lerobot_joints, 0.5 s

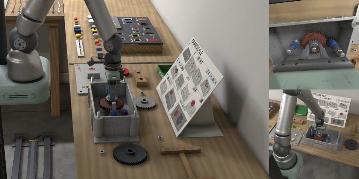R joints 12 22 -13 130 10 29 -33, 390 -153 93, 0 0 -100, 0 100 0, 33. Torso joints 576. Camera 173 -1766 957, 17 87 -46, 99 -16 6
{"j1.pos": 12.0, "j2.pos": 22.3, "j3.pos": -13.0, "j4.pos": 129.8, "j5.pos": 10.3, "j6.pos": 28.5, "j7.pos": -33.3, "grip.pos": 30, "t1.pos": 576.2}

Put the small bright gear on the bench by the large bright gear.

{"j1.pos": 10.8, "j2.pos": 18.8, "j3.pos": -14.2, "j4.pos": 129.1, "j5.pos": 8.4, "j6.pos": 32.7, "j7.pos": -31.7, "grip.pos": 0, "t1.pos": 576.3}
